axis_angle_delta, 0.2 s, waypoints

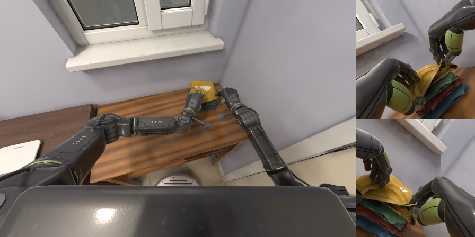R 551 -220 96, 62 17 -77, 76 12 64, 0, tips 16 44 122, 22 56 125, 4 56 124, -13 52 122, -27 54 109. L 530 -122 85, 61 -32 -72, -69 23 -69, 33, tips 15 -23 124, 21 -71 125, 4 -72 125, -12 -71 122, -27 -73 109. Base. Head 0 57. Camera 92 -2 596, 54 0 -84, 0 -100 0

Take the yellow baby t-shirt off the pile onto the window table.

right position: 0.0 0.0 0.0; thumb: 0.1 0.8 -0.3; index: -0.1 -0.7 -0.2; middle: 0.0 -0.2 -0.1; ring: 0.0 0.0 0.0; little: 0.0 0.0 0.0
left position: 0.5 0.4 0.2; rotation: 0.32 -0.54 0.78 0.1; gripper: 1.8; thumb: 0.1 -1.2 -0.2; index: -0.1 0.6 -0.1; middle: 0.0 0.2 -0.1; ring: 0.0 0.3 0.0; little: 0.0 0.3 0.0
base: 0.0 0.0 0.0
